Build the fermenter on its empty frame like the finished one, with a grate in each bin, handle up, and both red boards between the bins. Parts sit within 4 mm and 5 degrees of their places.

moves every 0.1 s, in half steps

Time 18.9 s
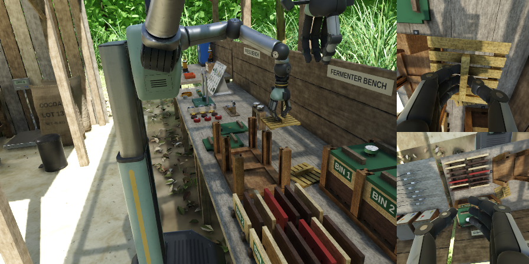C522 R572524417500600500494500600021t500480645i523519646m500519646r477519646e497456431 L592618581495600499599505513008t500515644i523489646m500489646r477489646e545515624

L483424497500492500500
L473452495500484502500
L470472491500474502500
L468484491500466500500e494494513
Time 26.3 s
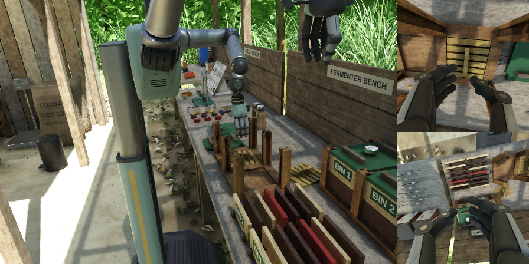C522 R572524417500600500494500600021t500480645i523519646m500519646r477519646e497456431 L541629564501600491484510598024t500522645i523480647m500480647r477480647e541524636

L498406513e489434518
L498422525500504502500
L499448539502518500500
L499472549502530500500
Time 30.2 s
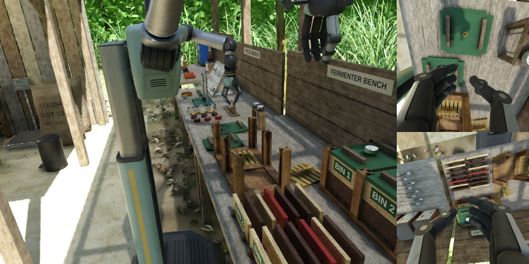C522 R572524417500600500494500600021t500480645i523519646m500519646r477519646e498456431 L542617651499600500599501516024t500522645i523480647m500480647r477480647e483518683

R495502497504504499500
R493502495506504497500
R493502493508506497500
R491504494511510494500
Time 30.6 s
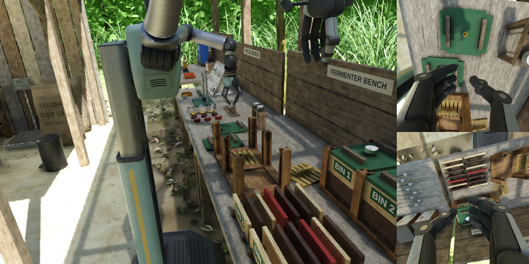C522 R571524417502600504497496600021t500480645i523519646m500519646r477519646e496457429 L542617651499600500599501516024t500522645i523480647m500480647r477480647e483518683

R491508494513512494500
R489510494515512495500e481516475
R489510494519514495500e479518473
R491512495521516492500e475526464
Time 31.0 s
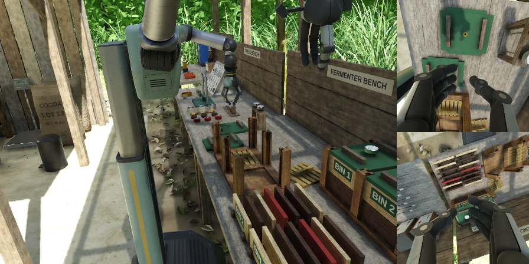C522 R570526416507599515507484599021t500480645i523519646m500519646r477519646e491461422 L542617651499600500599501516024t500522645i523480647m500480647r477480647e483518683

R491514497523516492500e474534458
R492516501527516493500e474538456
R493518505530518495500e474544456
R494518509532518494500e472552454
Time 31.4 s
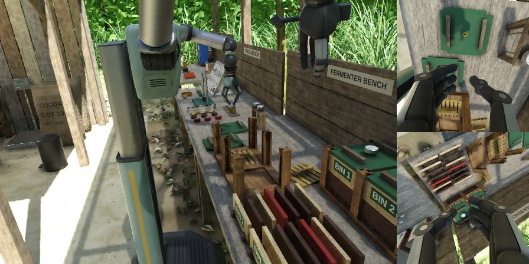C522 R569530416515593533518465592021t500480645i523519646m500519646r477519646e484469412 L542617651500600500599500516024t500522645i523480647m500480647r477480647e483518683

R497516517533516494500e474560454 L498500500
R500516522538516495500e476568454
R503516528540514497500e482572458
R504514536542514497500e483578460
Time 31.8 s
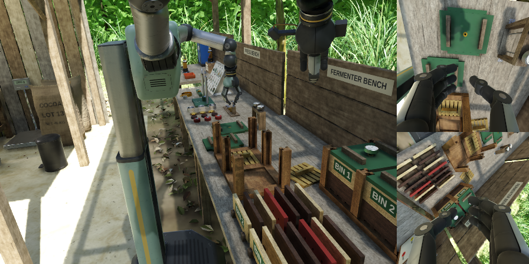C522 R569533421523580555526441576021t500480645i523519646m500519646r477519646e478484403 L542617651499600500599500516024t500522645i523480647m500480647r477480647e483518683

R508512543542512499500e487586464
R510512547543508501500e499588470
R513516551543504501500e506594475
R516522556541502501500e511600480
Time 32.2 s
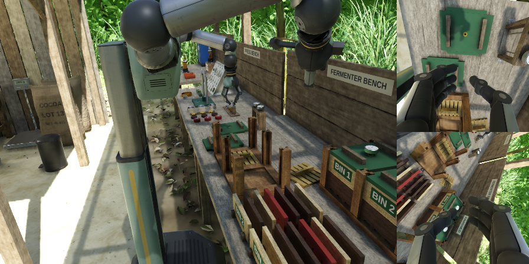C522 R571536430528562573531422555021t500480645i523519646m500519646r477519646e477503396 L542617651499600500599500516024t500522645i523480647m500480647r477480647e483518683

R518534556535500502500e518598489
R518548558527496503500e530590497
R519562560519492503500e537578504
R521570563511490502500e543564511
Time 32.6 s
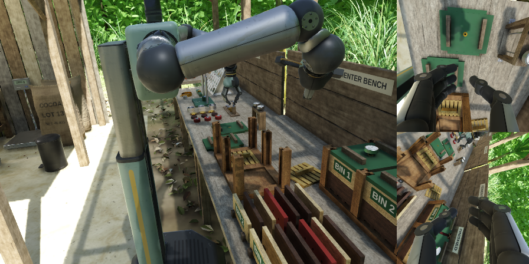C522 R577546443525542587532411534021t500480645i523519646m500519646r477519646e482523394 L542617651499600500599500516024t500522645i523480647m500480647r477480647e483518683

R520570570504488501500e549556514
R520570578498486500500e558548516
R517568582496484499500e560542520
R514560589493480497500e565532525
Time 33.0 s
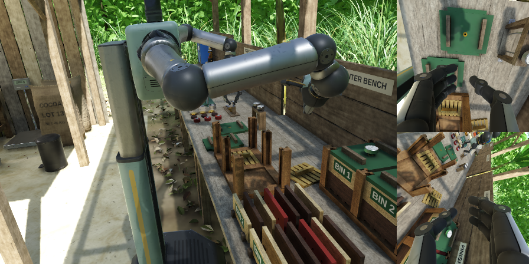C522 R582562460515542590528411537021t500480645i523519646m500519646r477519646e494533398 L542617651499600500599500516024t500522645i523480647m500480647r477480647e483518683

R510556594491478497500e568520529
R509550596487478496500e573514532
R506544590485476497500e574504538
R501540587483474495500e574492540
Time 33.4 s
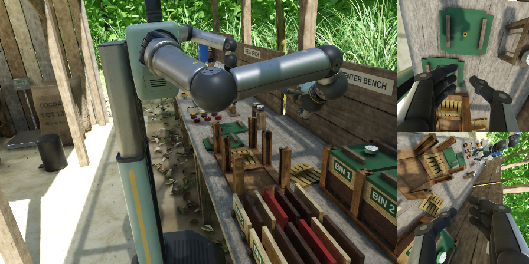C522 R584573477502548588521414546021t500480645i523519646m500519646r477519646e509536404 L542617651499600500599500516024t500522645i523480647m500480647r477480647e483518683

R500536579478476492500e568484539
R496534570476476490500e564476539
R496532558476476490500e562470542
R498530547474476488500e561462544
